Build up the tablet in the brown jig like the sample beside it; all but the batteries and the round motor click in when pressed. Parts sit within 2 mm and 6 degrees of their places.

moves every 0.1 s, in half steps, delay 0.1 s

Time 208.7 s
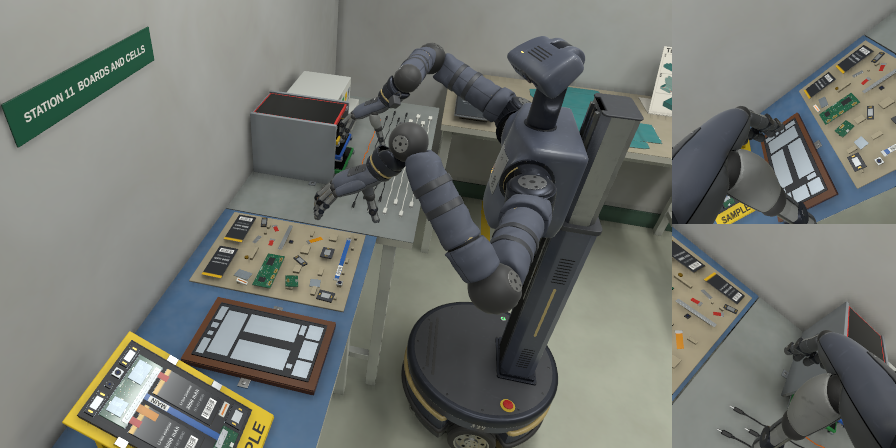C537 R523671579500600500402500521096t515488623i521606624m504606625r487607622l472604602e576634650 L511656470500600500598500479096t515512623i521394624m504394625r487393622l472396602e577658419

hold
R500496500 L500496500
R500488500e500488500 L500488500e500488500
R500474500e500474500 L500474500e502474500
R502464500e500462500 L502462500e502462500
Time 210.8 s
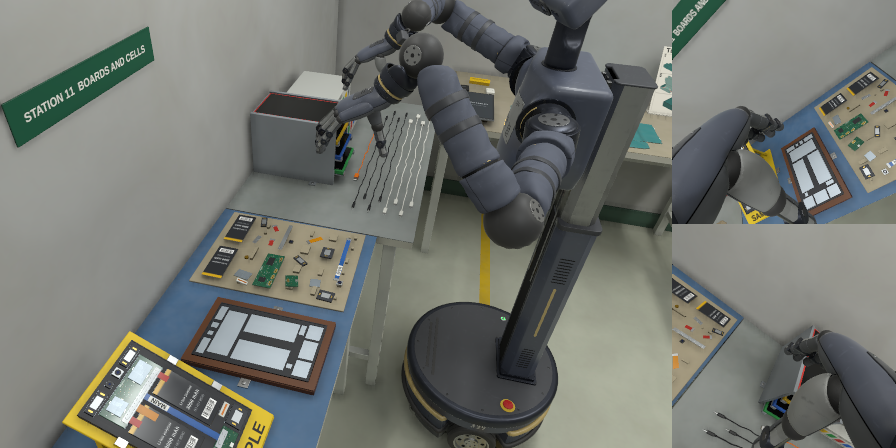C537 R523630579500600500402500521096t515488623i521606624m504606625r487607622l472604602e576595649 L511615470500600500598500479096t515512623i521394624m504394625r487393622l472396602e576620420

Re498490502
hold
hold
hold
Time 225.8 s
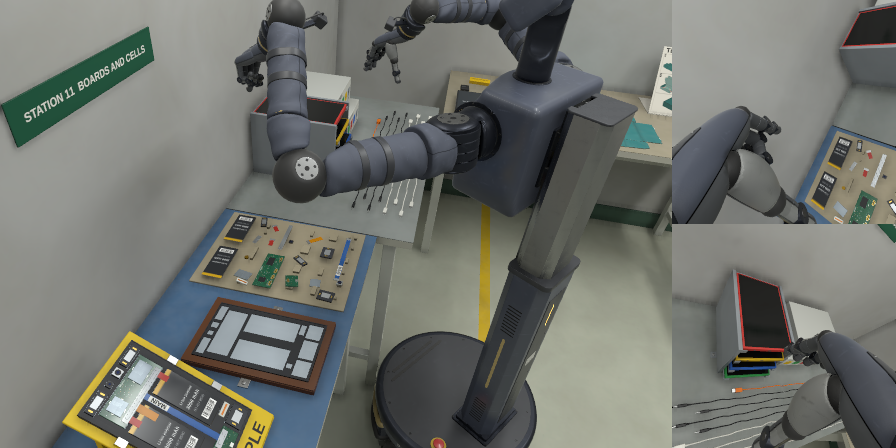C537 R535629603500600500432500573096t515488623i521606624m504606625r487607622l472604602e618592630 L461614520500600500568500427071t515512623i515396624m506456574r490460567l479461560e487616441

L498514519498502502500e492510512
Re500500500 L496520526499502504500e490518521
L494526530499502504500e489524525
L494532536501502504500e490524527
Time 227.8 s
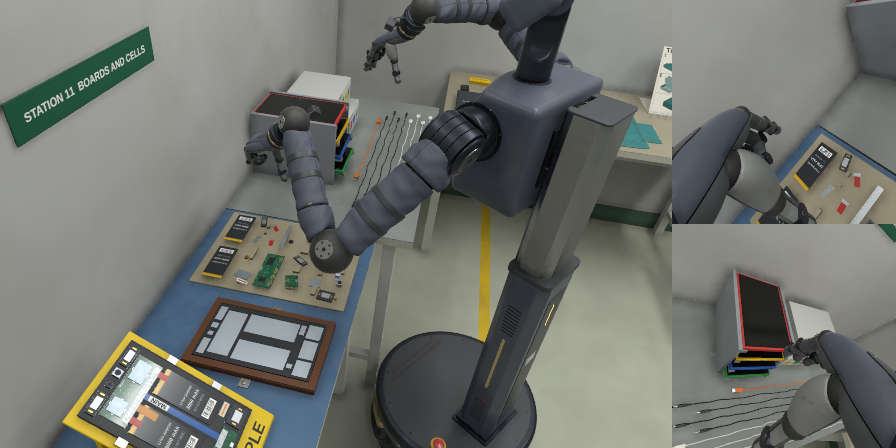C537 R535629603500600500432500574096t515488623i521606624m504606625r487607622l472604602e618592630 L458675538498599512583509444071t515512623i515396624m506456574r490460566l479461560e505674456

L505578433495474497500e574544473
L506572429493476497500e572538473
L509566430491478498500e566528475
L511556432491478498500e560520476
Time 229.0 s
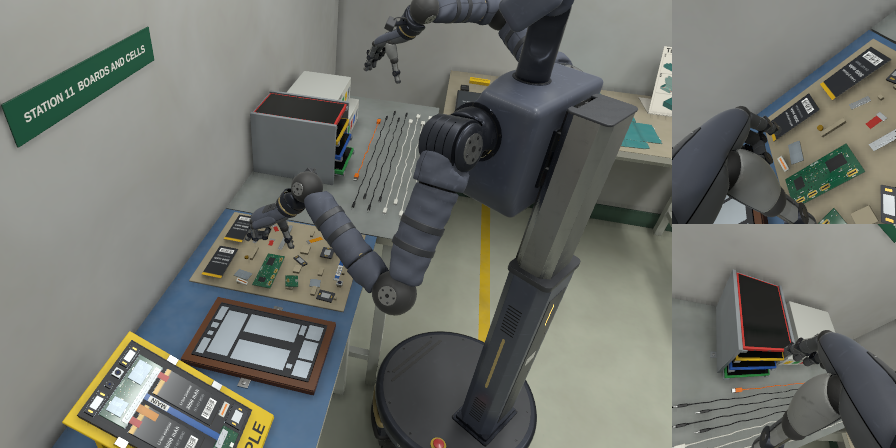C537 R535629603500600500432500574096t515488623i521606624m504606625r487607622l472604602e618592630 L462707505500600500598500479071t515512623i515396624m506456574r490460566l479461560e537688444

hold
Lt500498501i500502501
L500506500t500490501i500510501
L500514500t500488501i500512501
L500526502500500498500t500487501i500512496
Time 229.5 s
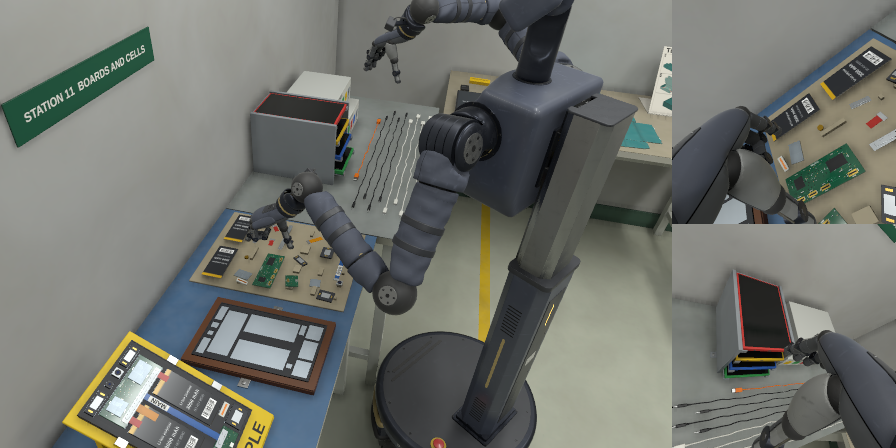C537 R535629603500600500432500573096t515488623i521606624m504606625r487607622l472604602e618592630 L462707505500600500598500479067t515510624i515400625m506456574r490460566l479461560e537688444

L500534502i500511489
L500538500i500505493
L502540500t500499497i500503493
L500540502500502500500t500495493
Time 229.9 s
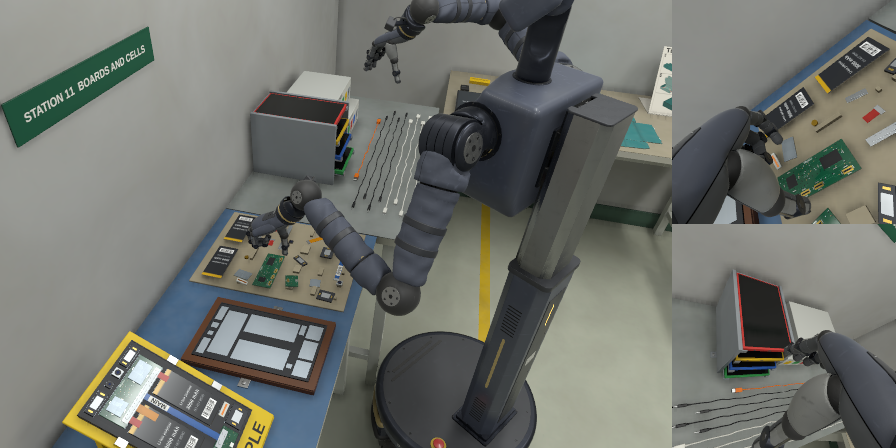C537 R535629603500600500432500574096t515488623i521606624m504606625r487607622l472604602e618592630 L462713505501600500598499479045t515496626i515416618m506456574r490460566l479461560e539689444

L500538502t500495492
L500538500t499497492
L500540500500500498500t500497497i500501500
L500534500t500492501i500508499m500500498r500500498l500499498
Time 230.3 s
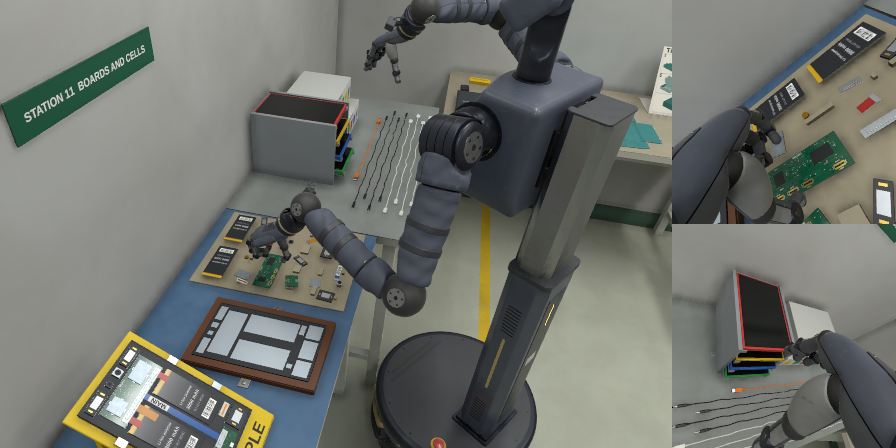C537 R535629603500600500432500574096t515488623i521606624m504606625r487607622l472604602e618592630 L462722505501600500598499478039t515491617i515417614m506456574r490460566l479461560e542690444

L500524500t500499498i499500500m500501500r499500500l501500500
L500514500
Lt500503496i500495500m500500501r500500501l500500501
Lt500501498
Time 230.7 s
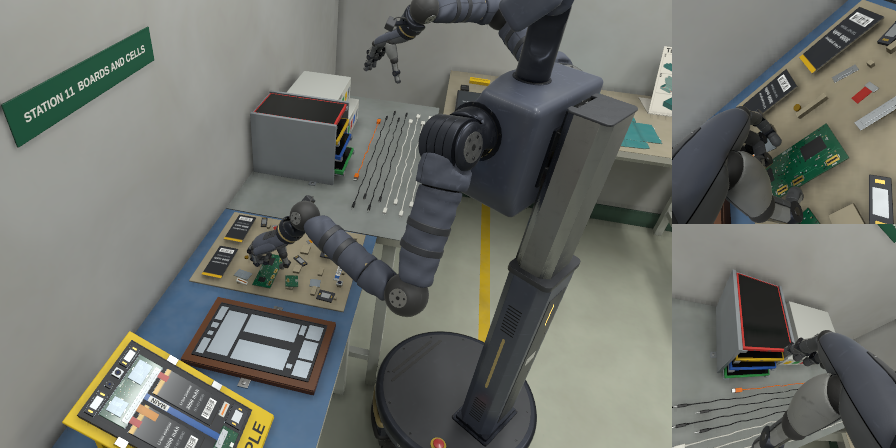C537 R535629603500600500432500574096t515488623i521606624m504606625r487607622l472604602e618592630 L462728505502600500598498478035t515488615i515419614m506457574r490460566l479461559e544690445

hold
hold
L500510500
L498526500
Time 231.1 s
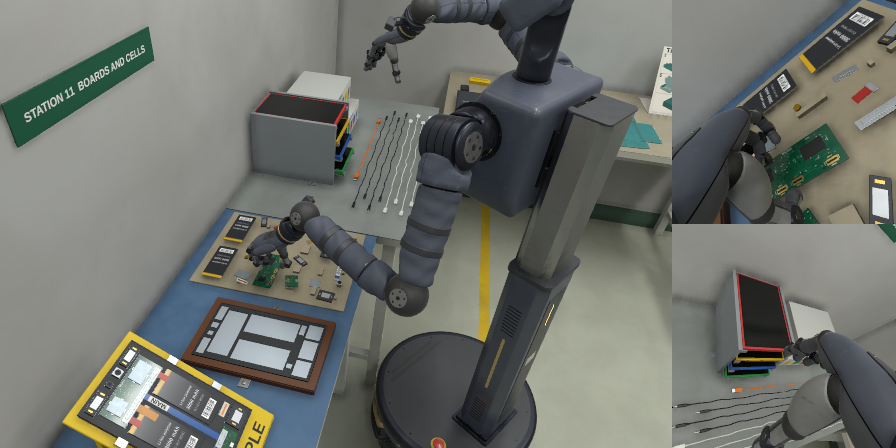C537 R535629603500600500432500574096t515488623i521606624m504606625r487607622l472604602e618592630 L462728505502600500598498478037t515489613i515417614m506456574r490460566l478461560e544690445

L500532500500498502500
L500526502
L502516500500500500500
L500506500
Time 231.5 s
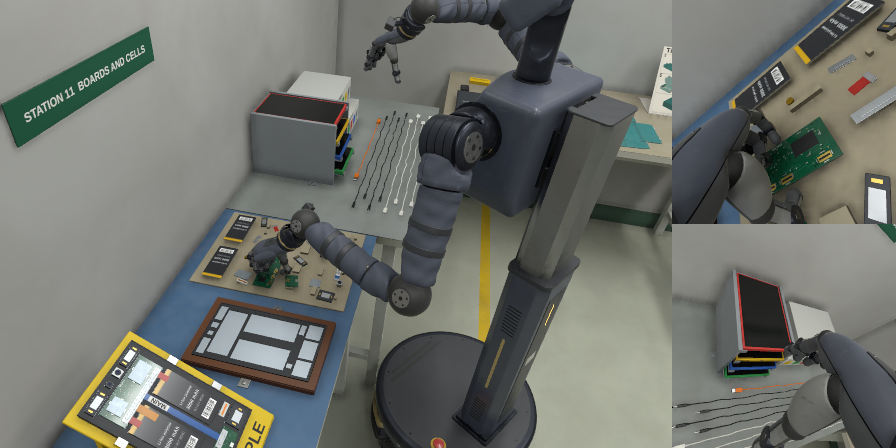C537 R534629603500600500432500574096t515488623i521606624m504606625r487607622l472604602e618592630 L462734505501600500598499479037t515489613i515417614m506456574r490460566l478461560e546691446

Li500500501
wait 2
L502504500t499500501
L502500500
L502500500
L502500500500502498500t500501500i500500501
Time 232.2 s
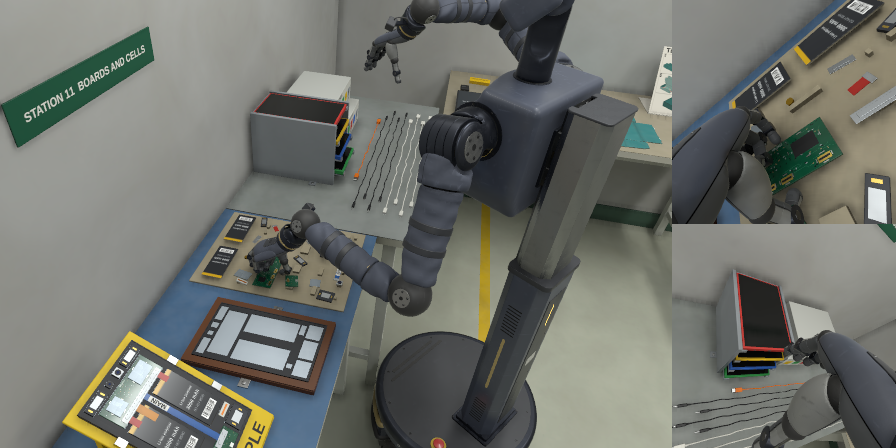C537 R535629603500600500432500574096t515488623i521606624m504606625r487607622l472604602e618592630 L462734505501600500598499479037t515489613i515417614m506456574r490460566l478461560e546691446

hold
L500502500
Lt500499498i500502498
Lt501495493i501505493
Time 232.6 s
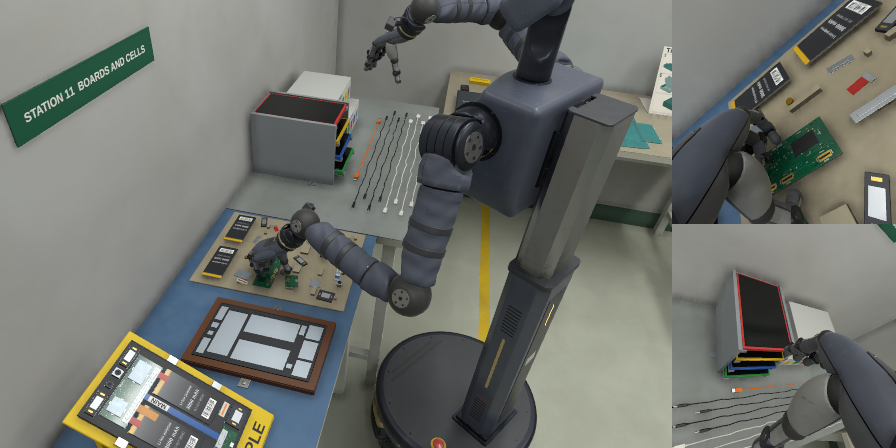C537 R535629603500600500432500574096t515488623i521606624m504606625r487607622l472604602e618592630 L462734505501600500598499478038t515489613i515417615m506456574r490460566l478461560e545691446

Lt501495494
Lt501495496i501504496
Lt501495499i501504499
Lt501495499i501504500
Lt500499500i500501500
Lt500497499i500503499m500500498r500500498l501500498
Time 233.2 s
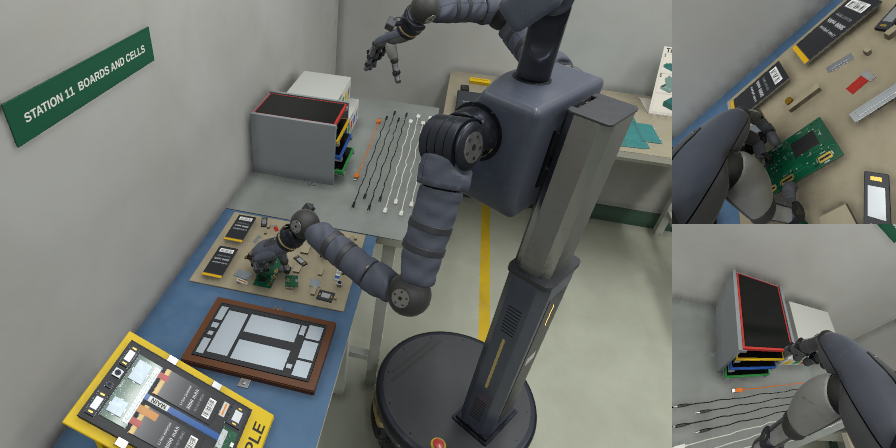C537 R535629603500600500432500574096t515488623i521606624m504606625r487607622l472604602e618592630 L462734505501600500598499478028t516483607i516423608m506456574r490460566l478461560e545691446

Lt500496499m500500497r500500497
Lt500494498i501505498m500500497r500500497l501500497
Lt500493498i501506498m500500497r500500497
Li501507498m500500497r500500497l500500498
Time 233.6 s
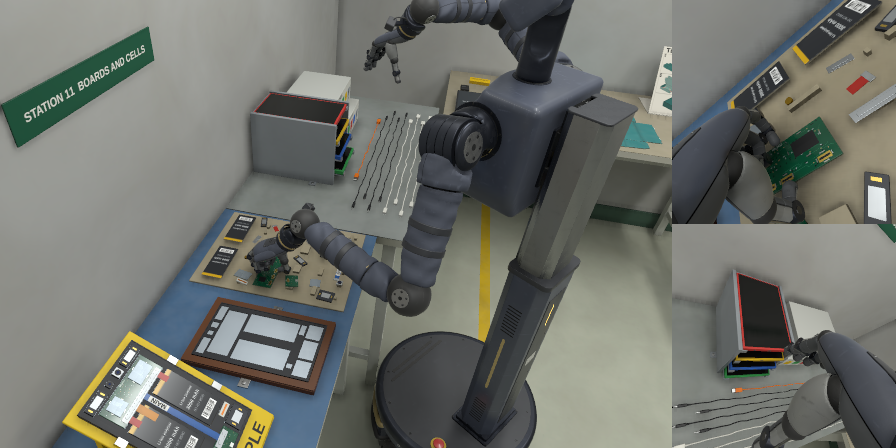C537 R535629603500600500432500574096t515488623i521606624m504606625r487607622l472604602e618592630 L462734505501600500598499478027t517482607i516423608m506456571r490460563l479461557e545691446

Li501508498m500500497r500500497l500500498
Lm500500497r500500497l500499498
L500494500
L500488500m500500497r500499497l500499498
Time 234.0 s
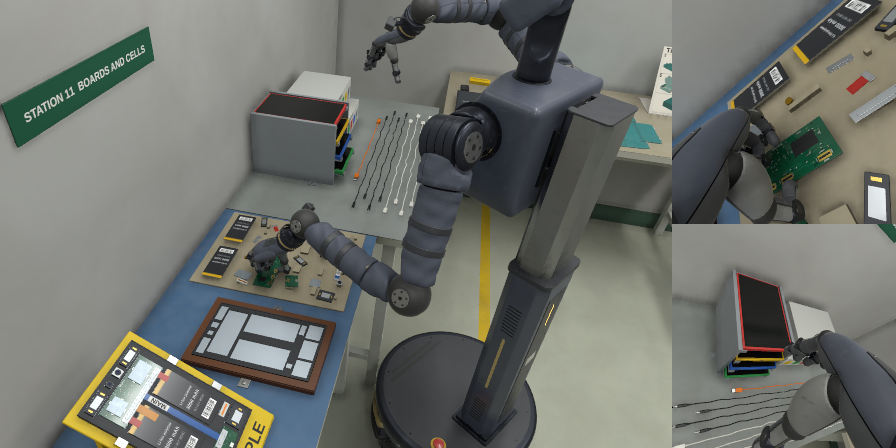C537 R535629603500600500432500574096t515488623i521606624m504606625r487607622l472604602e618592630 L462734505501600500598499478027t517482607i516423608m506456567r490460560l479460554e545691446

L500480500
L500474500m500500497l500499498
L496468482m500499498r500499498l500499498
L489466459
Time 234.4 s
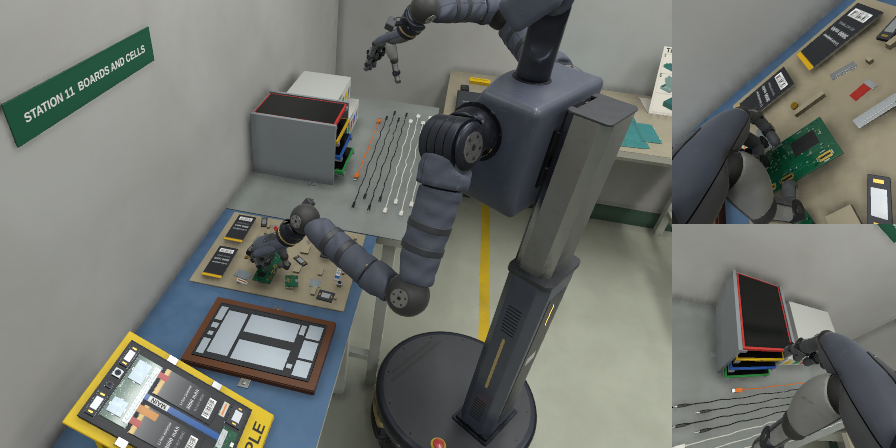C537 R535629603500600500432500574096t515488623i521606624m504606625r487607622l472604602e618592630 L462729505501600500598499478027t517482607i516423608m506456564r490459557l478459552e544691445

L479476433
L471490410m500499499r499498499
L467500399
L467500399
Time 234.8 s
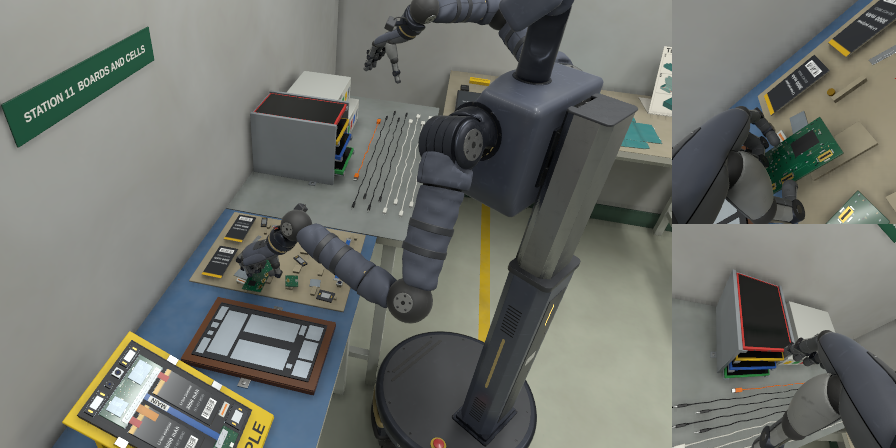C537 R535629603500600500432500573096t515488623i521606624m504606625r487607622l472604602e618592630 L457725489501600500598498478028t517482607i516423608m506455563r490457556l478458551e544686437

L469500398500502500500
L469500398
L469500398
L469500398
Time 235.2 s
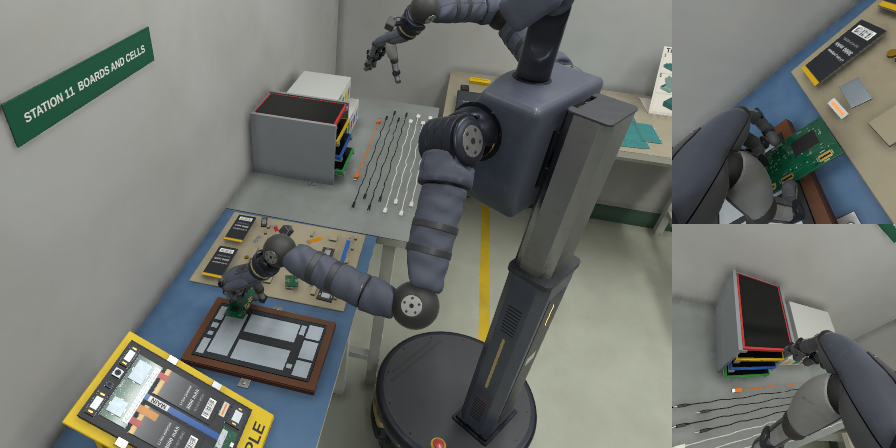C537 R535629603500600500432500574096t515488623i521606624m504606625r487607622l472604602e618592630 L450725467502600500597498477028t517482607i516423608m506454563r490457556l478458551e544678426

L472512414
L480526437
L490526463
L496510484
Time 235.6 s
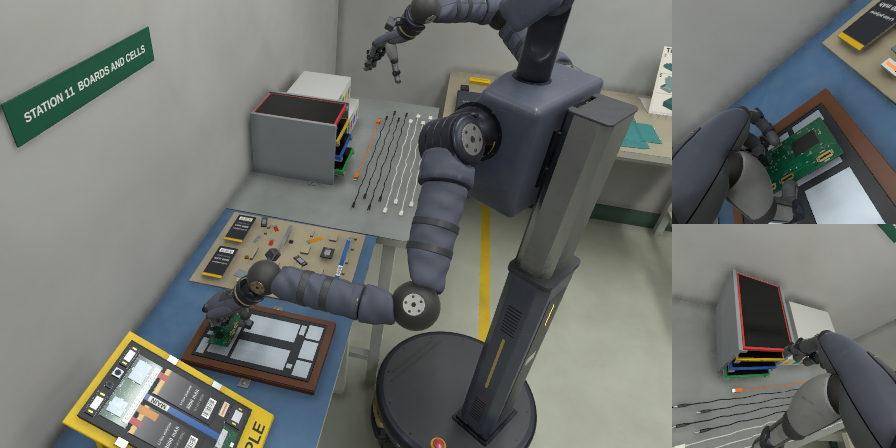C537 R534629603500600500432500574096t515488623i521606624m504606625r487607622l472604602e618592630 L445729451502600500597498477028t517482607i516423608m506454563r490457556l478458551e543673421

hold
L500498502
L500500502
hold
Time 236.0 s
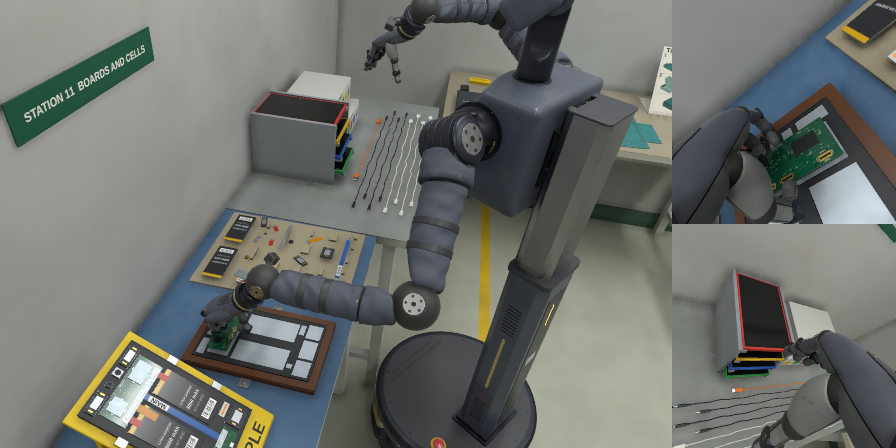C537 R535629603500600500432500574096t515488623i521606624m504606625r487607622l472604602e618592630 L444729450502600500597498477028t517482607i516423608m506454563r490457556l478458551e543673420

hold
L500500502
hold
hold
L500506500502502502500
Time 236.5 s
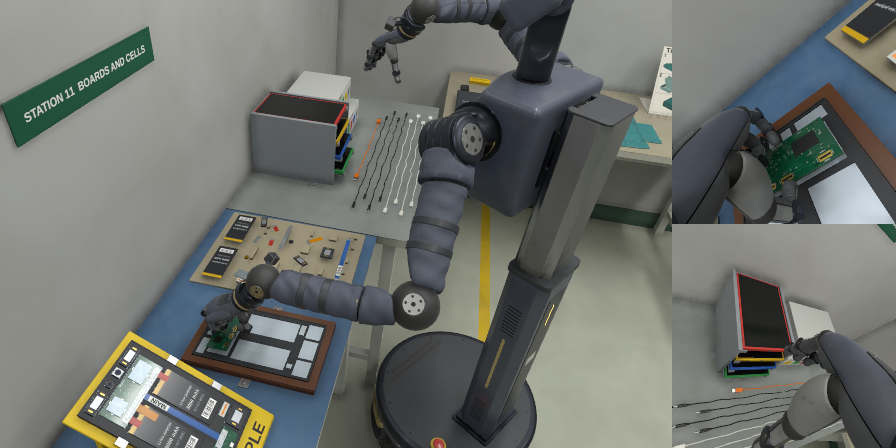C537 R535629603500600500432500574096t515488623i521606624m504606625r487607622l472604602e618592630 L444730450502600500597498477028t517482607i516423608m506454563r490457556l478458551e543673421

L500510500506502501500
L502512498504500501500
L502510498
L500506500
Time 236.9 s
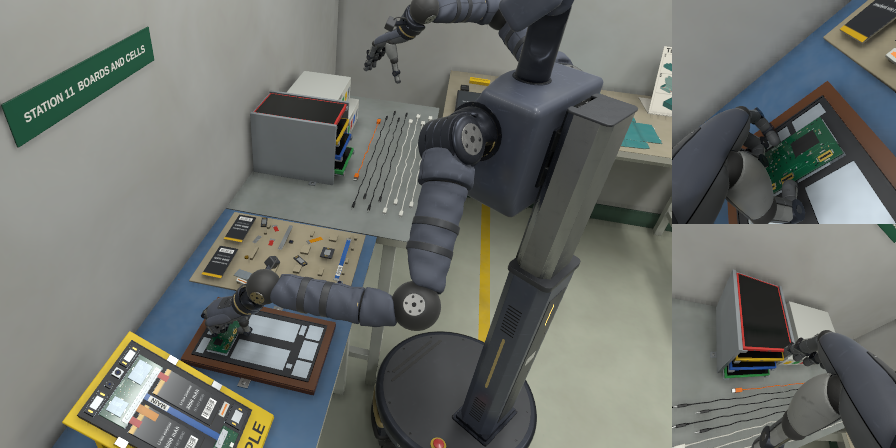C537 R534629603500600500432500573096t515488623i521606624m504606625r487607622l472604602e618592630 L444732450501600502597500476028t517482607i516423608m506454563r490457556l478458551e543673421

hold
hold
Lt499495499i501506498
Lt500498500i501502500
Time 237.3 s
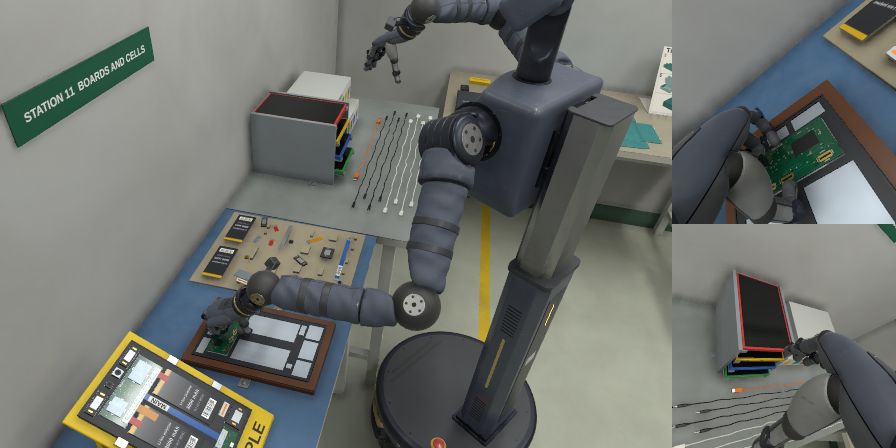C537 R535629603500600500432500574096t515488623i521606624m504606625r487607622l472604602e618592630 L444732450501600502597500476028t517482607i516423608m506454563r490457556l478458551e543674421

Lt500501500i500499500
Lt500502500i499498502
Lt500504502i499496504
Lt499504503i499497503m500500501r500501501l500500501
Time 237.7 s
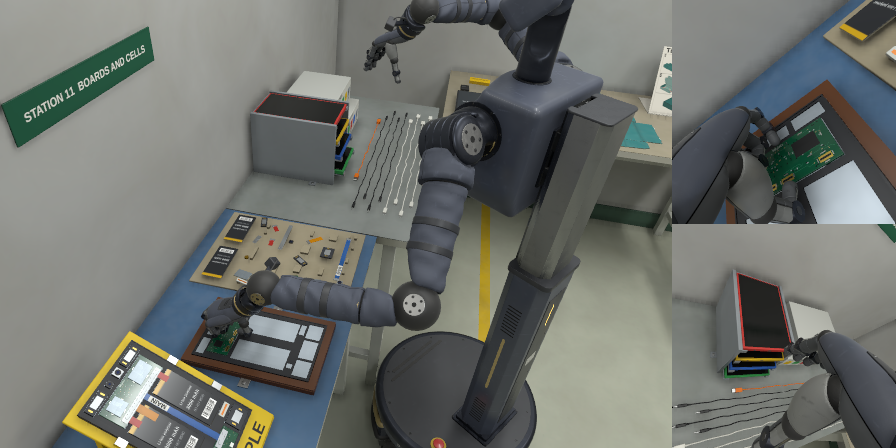C537 R535629603500600500432500574096t515488623i521606624m504606625r487607622l472604602e618592630 L444732450501600502597500476030t516483607i516422609m506454563r490457556l478458551e543674421

hold
Lr500500501
hold
Li500497501
Lt500501501
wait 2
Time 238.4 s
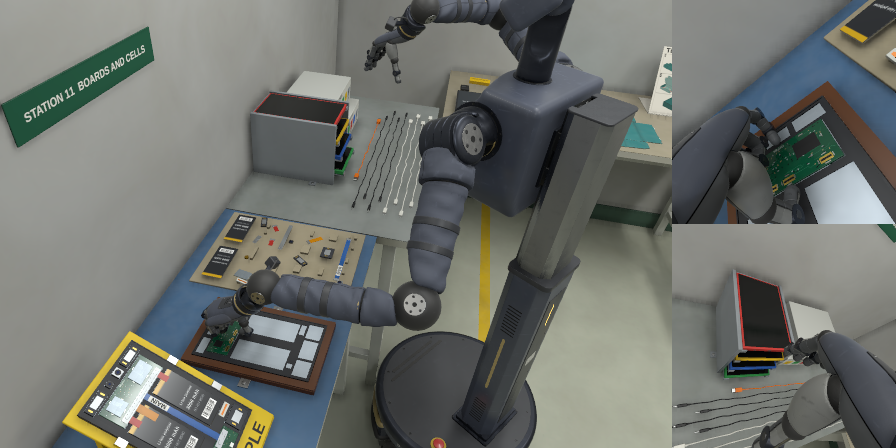C537 R535629603500600500432500574096t515488623i521606624m504606625r487607622l472604602e618592630 L444731450500600502597500476034t516486610i516420611m506454563r490457557l478458552e543673421

L508492498499500494500t499505507i499492510m500501503r500501502l501501502
L516478496495500489500t499510511i499491511m500502506r500502504l501502503
L523472493495500487500t500506508i500491509m500502508r500500504l500501502
L529476491495500485500t500502503m500501507r500500504l501502503e501474477
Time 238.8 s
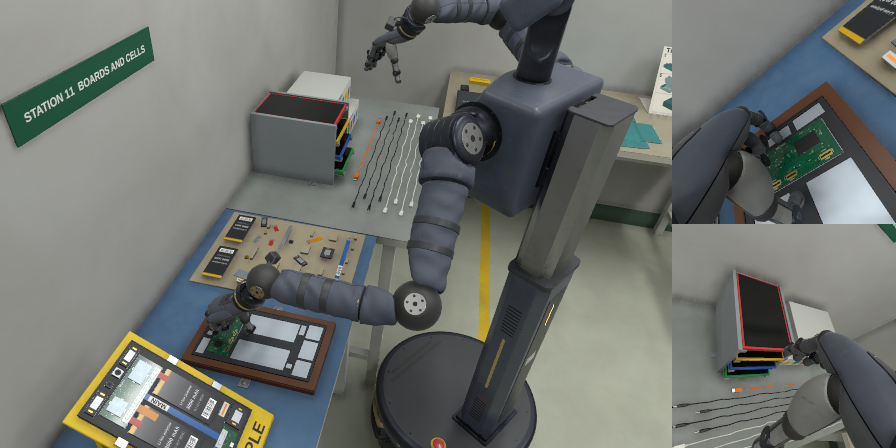C537 R535629603500600500432500574096t515488623i521606624m504606625r487607622l472604602e618592630 L447728450505600500597495476045t515493619i515411621m506456568r490459560l478460554e543672420

L533484491495500485500i500502500r500500503l501502503
L531494491495500487500i500505498
L520502496m500500501r500500502l500500502
L506510501r500500502
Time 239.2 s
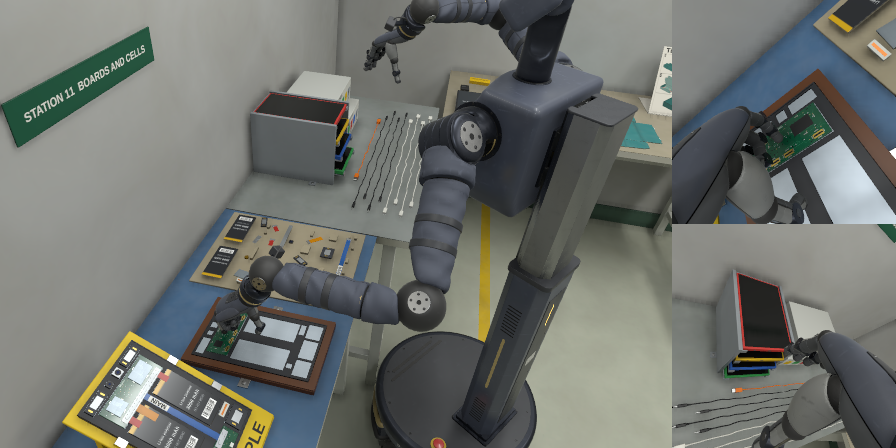C537 R535629603500600500432500574096t515488623i521606624m504606625r487607622l472604602e618592630 L453726448514599497596486477044t515493620i515412622m506457573r490459563l479462557e544668416

L500520500t499500499i500500499
L500528500t499500500r500501501l500499501
L504534499t501500500r500501501
L505540497t501500500
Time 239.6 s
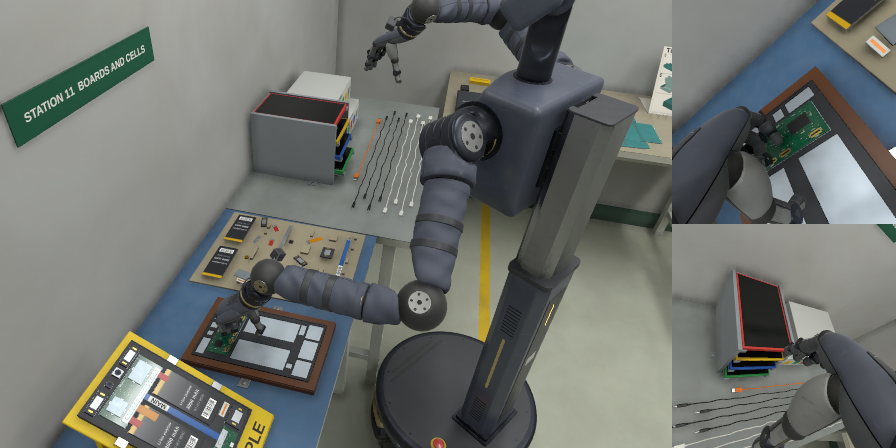C537 R535629603500600500432500574096t515488623i521606624m504606625r487607622l472604602e618592630 L453728448513599497596487477041t514493619i515416619m506457574r490459565l478461559e544668416

L505538497i501495502
Li501493503
Li501491504
Li501490504
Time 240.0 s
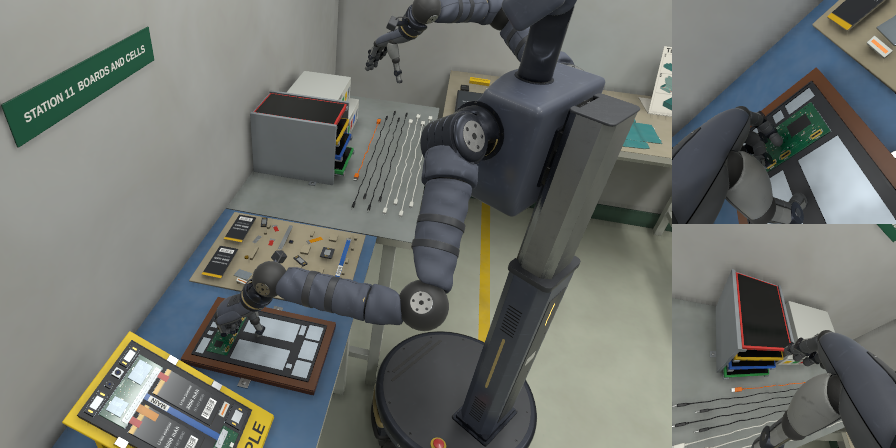C537 R536629603500600500432500573096t515488623i521606624m504606625r487607622l472604602e618592630 L452729448510599498597490477040t515493619i515419618m506457574r490460566l478461559e545669417

L511532495t500498497i500496497
L509514496t501490488i500500493
L506494499t501490488i500502493
L502476498t500496493i501506493
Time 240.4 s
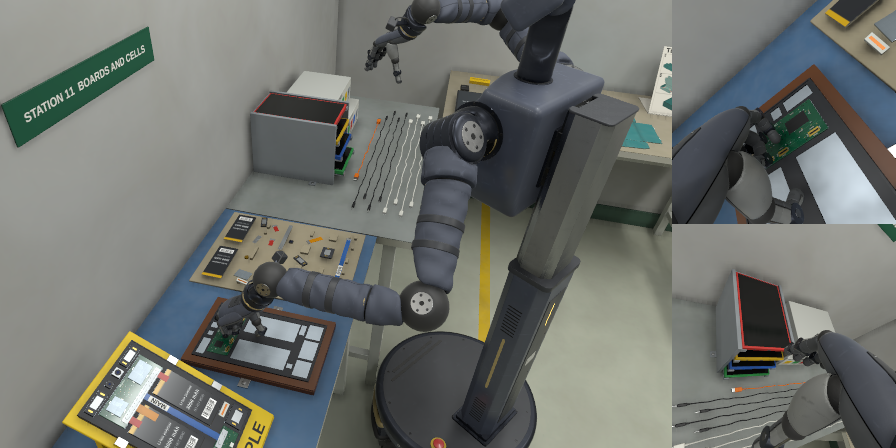C537 R535629603500600500432500574096t515488623i521606624m504606625r487607622l472604602e618592630 L453729448512599497597488477038t516489615i515416614m506457574r490460566l478461559e545669417

L505468503t500498497i501505496
L515470521496496501500i500502499
L522474542495492505500t500496498i500503499m500500499r500500499l501500499
L531486565494488510500t500499499i500502499m500500501r500500501l501500500
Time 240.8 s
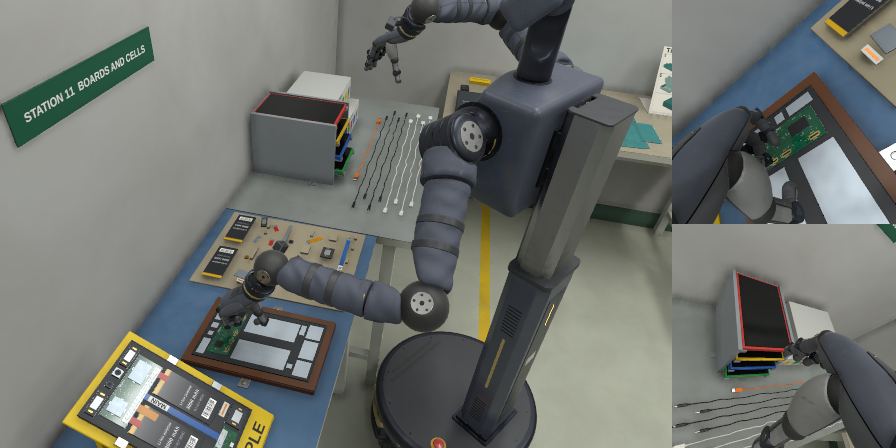C537 R535629603500600500432500574096t515488623i521606624m504606625r487607622l472604602e618592630 L455723450513599496597486479028t516482607i516423608m506457574r490460566l478461559e545668416

L541496581492486512500t500497499i500504498m500500499r500500499
L547500590492484512500t500501500i500500501m500500501r500500501l500500501
L547500590492484512500i500499501
L545500590490484510500
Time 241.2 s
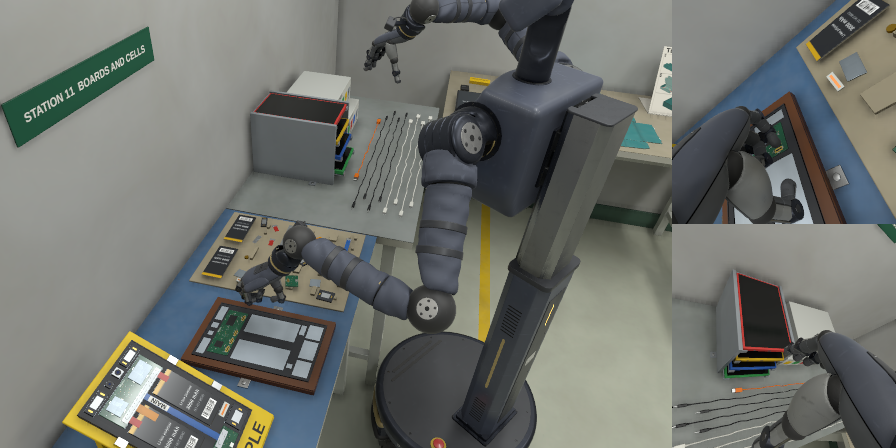C537 R535629603500600500432500574096t515488623i521606624m504606625r487607622l472604602e618592630 L464722468505599492599494490025t516481606i516425608m506457574r490460566l479461559e551676421

L545502588490484510500
L545516588490484510500
L544528586490484510500
L535534572490486510500e512536563
